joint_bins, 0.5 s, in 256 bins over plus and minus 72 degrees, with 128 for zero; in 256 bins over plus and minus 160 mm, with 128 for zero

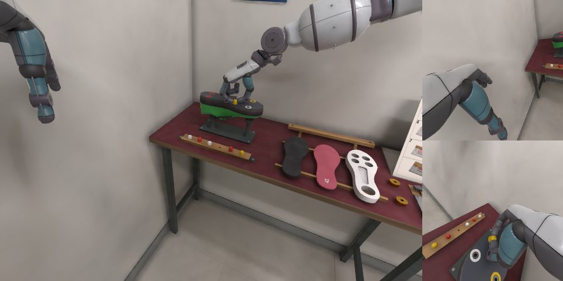R joints 102 59 -116 97 106 -32 -28, 679 -276 156, -1 -1 -100, 59 81 -1, 2, tips 24 41 133, 29 72 135, 9 56 78. L joints 34 31 -3 136 32 -115 26, 537 269 336, 0 0 -100, -100 0 0, 119, tips 21 13 152, 30 -130 154, 6 -130 154. Torso joints 554. Base. Camera 86 195 497, 69 -43 -58, -50 -86 4

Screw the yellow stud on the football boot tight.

128 131 128 141 59 124 227 0 128 128 128 128 128 128 128 128 128 128 128 128 128 128 128 128 255 128 128 128 128 128 128 128 128 128 128 128 128 128
